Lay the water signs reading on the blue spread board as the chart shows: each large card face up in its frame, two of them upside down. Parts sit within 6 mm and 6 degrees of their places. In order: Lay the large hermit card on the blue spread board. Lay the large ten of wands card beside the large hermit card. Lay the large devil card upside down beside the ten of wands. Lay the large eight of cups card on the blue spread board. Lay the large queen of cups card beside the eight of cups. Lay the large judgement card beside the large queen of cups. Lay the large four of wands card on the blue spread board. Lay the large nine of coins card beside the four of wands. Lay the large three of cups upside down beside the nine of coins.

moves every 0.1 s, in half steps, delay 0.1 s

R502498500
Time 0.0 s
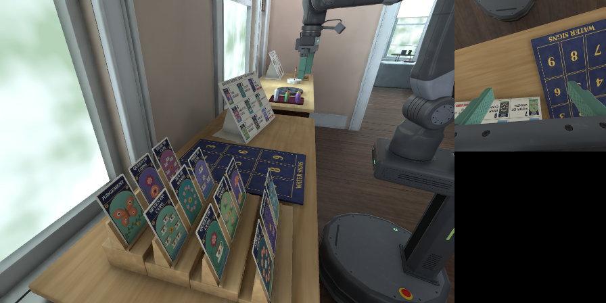C529 R571536463500600500453500412110e660457449

B502503502
B508509506
B515519512
B522528517
B528536522
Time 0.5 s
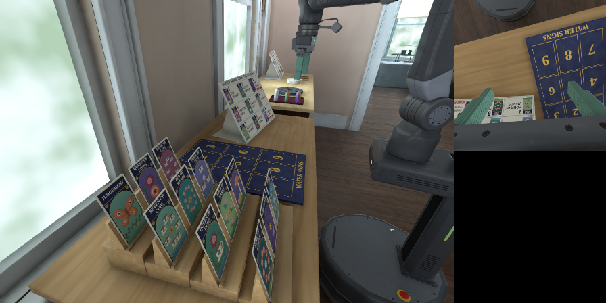C529 R564535458500600500455500411110e655457446

B533542526
B537547530
B539550532
B539551532
R502500500 B538550531
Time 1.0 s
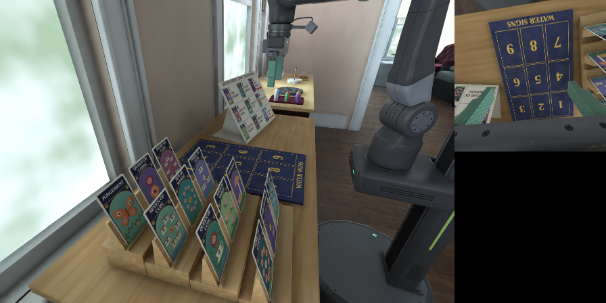C529 R535536429500600500465500406110e628457429

B537548530
B534544527
B529537523
B523529519
B516521514
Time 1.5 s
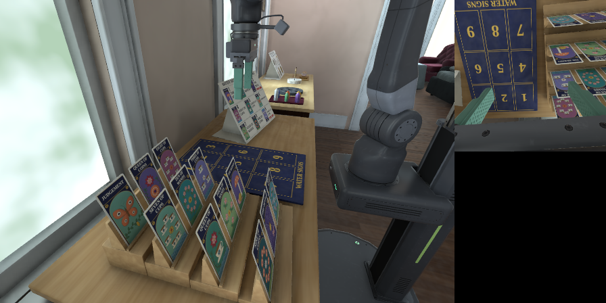C529 R510536400500600500475500403110e602457408

B509512507
hold
hold
hold
hold
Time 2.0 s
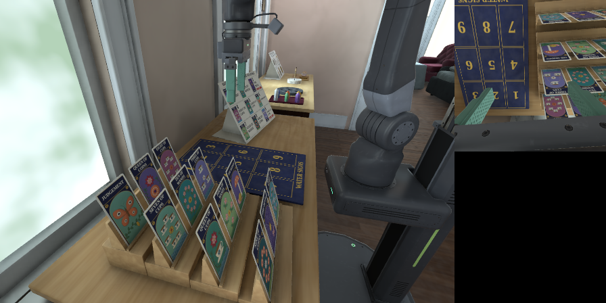C529 R506536394500600500476500403110e596457402

hold
hold
hold
R502502500
R502512500e500512500
R502524502e500528500
